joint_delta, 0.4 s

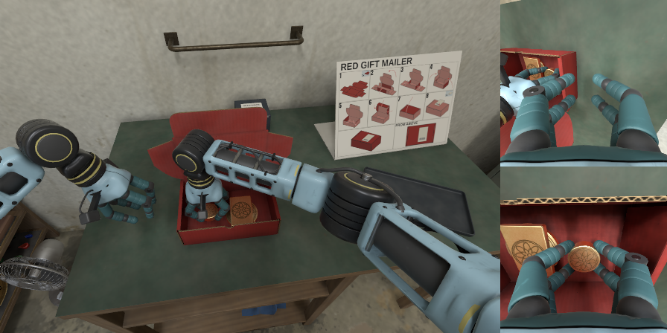R joints 62 -1 -75 64 59 -91 -28, 487 48 34, -1 -1 -100, 2 100 -1, 25, tips 19 -20 130, 19 21 130, -19 21 130, -19 -19 130. L joints 45 52 -44 108 82 -91 -47, 454 187 128, -1 -34 -94, 1 94 -34, 24, tips 19 20 131, 19 -20 132, -19 -20 131, -19 20 131. Torso joints 657. Base. Camera 132 -9 596, 66 -9 -75, -14 -99 0

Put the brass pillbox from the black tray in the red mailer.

R491503487489498525494487t500501500i500497499m500497499r500503499 L500500501500501500499501t500500500i500500500m500500500r500500500 B500500500
